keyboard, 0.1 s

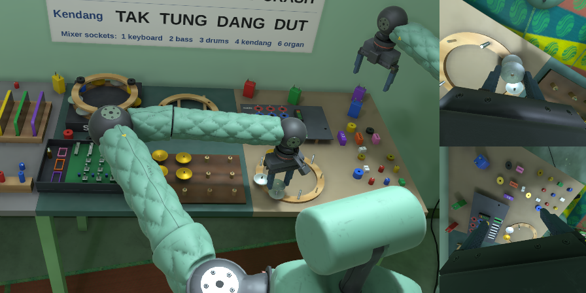R 584 886 1357, 0 100 0, 66 0 -75, 110. L 292 1115 1077, 0 100 0, -94 0 -34, 48. Base. Camera 1166, 7 67 74, 100 -10 0

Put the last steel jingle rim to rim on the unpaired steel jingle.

L> a1 f5 s1 x6
